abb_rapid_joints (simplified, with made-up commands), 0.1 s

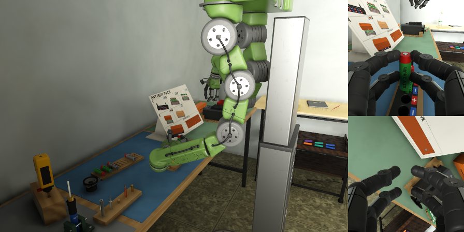R joints 41 -24 41 111 55 -141 54, 357 -434 216, 26 -22 -94, 72 -61 34, 14, tips 18 -15 147, 18 15 146, -18 15 147, -18 -15 146. L joints 17 -25 20 73 124 -117 17, 335 15 110, 17 -98 -5, -98 -17 0, 11, tips 19 12 145, 18 -15 146, -18 -14 146, -18 12 144. Torso joints 787. Base. Camera -221 1023 599, 48 -82 -30, -87 -50 -2
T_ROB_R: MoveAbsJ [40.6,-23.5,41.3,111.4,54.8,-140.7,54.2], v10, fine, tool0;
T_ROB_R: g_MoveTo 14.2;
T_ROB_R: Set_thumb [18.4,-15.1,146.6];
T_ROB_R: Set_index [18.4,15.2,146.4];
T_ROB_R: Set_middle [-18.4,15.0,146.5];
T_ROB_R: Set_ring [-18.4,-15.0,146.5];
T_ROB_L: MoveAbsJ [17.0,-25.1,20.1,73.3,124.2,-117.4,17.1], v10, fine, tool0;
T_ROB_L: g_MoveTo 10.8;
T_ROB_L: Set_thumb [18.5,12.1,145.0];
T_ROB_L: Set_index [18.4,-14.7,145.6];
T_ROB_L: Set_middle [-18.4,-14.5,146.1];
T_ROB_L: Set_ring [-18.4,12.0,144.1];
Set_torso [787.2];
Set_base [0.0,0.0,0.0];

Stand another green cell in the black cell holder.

T_ROB_R: MoveAbsJ [40.6,-23.5,41.3,111.5,54.8,-140.7,54.1], v10, fine, tool0;
T_ROB_R: g_MoveTo 14.7;
T_ROB_R: Set_thumb [18.4,-14.8,146.4];
T_ROB_R: Set_index [18.4,15.5,146.5];
T_ROB_R: Set_middle [-18.4,15.3,146.2];
T_ROB_R: Set_ring [-18.4,-15.3,146.2];
T_ROB_L: MoveAbsJ [17.0,-24.1,19.4,71.8,124.0,-117.5,16.0], v80, fine, tool0;
T_ROB_L: g_MoveTo 0.4;
T_ROB_L: Set_thumb [18.5,-18.1,126.2];
T_ROB_L: Set_index [18.4,30.5,112.4];
T_ROB_L: Set_middle [-18.4,31.5,111.7];
T_ROB_L: Set_ring [-18.4,-29.8,114.3];
Set_base [0.1,0.0,0.0];
